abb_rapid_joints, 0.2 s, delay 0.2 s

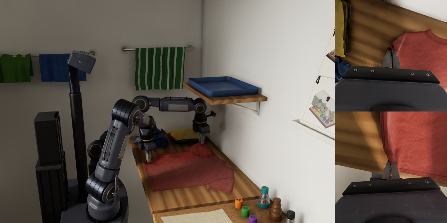R joints -41 26 13 107 -18 54 53, 309 84 39, 7 18 -98, 21 -96 -16, 3. L joints -23 48 -9 49 -23 85 29, 620 133 91, 12 16 -98, 21 -97 -13, 3. Torso joints 359. Base. Camera 68 -1417 729, 22 94 -27, 97 -23 -1
T_ROB_R: MoveAbsJ [-41.5,25.9,13.2,107.4,-18.4,54.0,53.1], vmax, fine, tool0;
T_ROB_R: g_MoveTo 3.4;
T_ROB_L: MoveAbsJ [-22.5,48.1,-9.2,48.9,-23.3,85.0,29.2], vmax, fine, tool0;
T_ROB_L: g_MoveTo 3.5;
Set_torso [359.0];
Set_base [0.0,0.0,0.0];

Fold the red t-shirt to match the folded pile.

T_ROB_R: MoveAbsJ [-39.8,21.4,12.6,111.8,-16.4,49.1,55.9], vmax, fine, tool0;
T_ROB_R: g_MoveTo 3.2;
T_ROB_L: MoveAbsJ [-27.8,50.1,-9.2,46.5,-26.9,86.6,26.2], vmax, fine, tool0;
T_ROB_L: g_MoveTo 0.0;
Set_base [0.1,-0.1,0.0];
